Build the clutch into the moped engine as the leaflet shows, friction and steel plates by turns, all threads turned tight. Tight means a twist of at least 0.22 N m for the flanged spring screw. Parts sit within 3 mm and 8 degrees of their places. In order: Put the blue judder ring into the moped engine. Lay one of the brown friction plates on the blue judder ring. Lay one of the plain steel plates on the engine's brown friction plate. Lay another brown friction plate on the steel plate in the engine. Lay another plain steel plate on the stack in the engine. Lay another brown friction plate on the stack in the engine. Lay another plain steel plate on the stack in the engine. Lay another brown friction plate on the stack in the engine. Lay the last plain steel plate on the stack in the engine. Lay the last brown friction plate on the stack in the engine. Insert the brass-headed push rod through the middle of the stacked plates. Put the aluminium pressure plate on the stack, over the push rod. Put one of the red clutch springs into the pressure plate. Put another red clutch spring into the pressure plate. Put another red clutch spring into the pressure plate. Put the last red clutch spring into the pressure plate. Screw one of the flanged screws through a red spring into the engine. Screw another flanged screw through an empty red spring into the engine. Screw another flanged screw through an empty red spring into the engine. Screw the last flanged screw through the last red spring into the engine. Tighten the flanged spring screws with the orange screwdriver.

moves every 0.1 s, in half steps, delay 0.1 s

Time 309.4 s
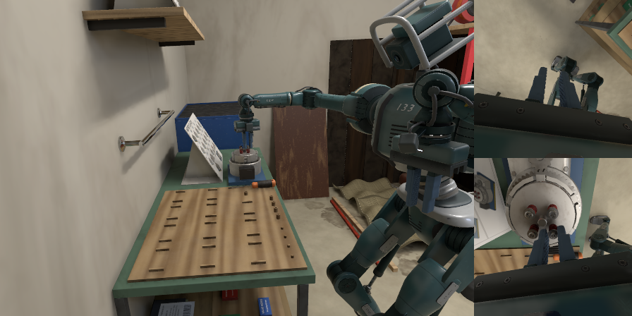C518 R512600595501600500599499513016e587547603 L587571380500600500456500590021e645547345

R496500498502622499500e498492497
R496500498500622500500
R496500498501622502500
R496500498501622502500
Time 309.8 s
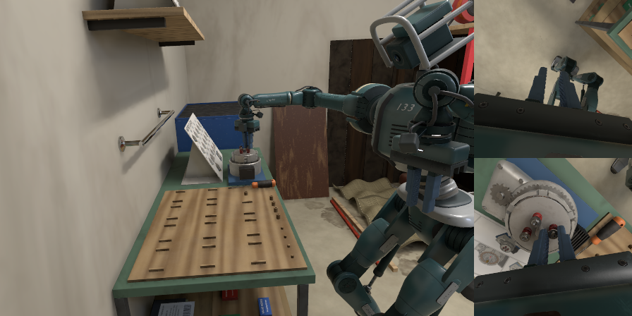C518 R512600595501600500572499431016e587546603 L587571380500600500456500590021e645546345

R494500499501622502500
R494498499503624501500
R494498499503622501500
R494498499504622502500
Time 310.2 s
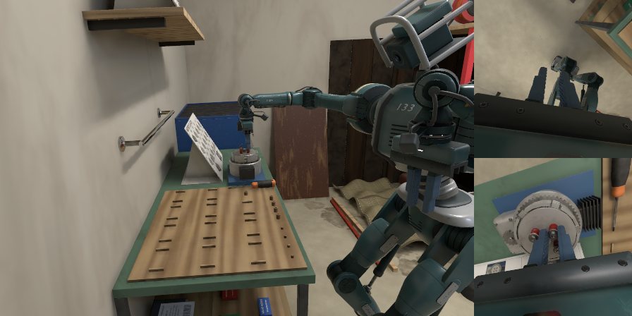C518 R512600595502600500490500400016e586547603 L587571380500600500456500590021e645546345

R494498501504622502500e499492498
R494498501503622501500
R494498501503624501500
R496498500504624502500
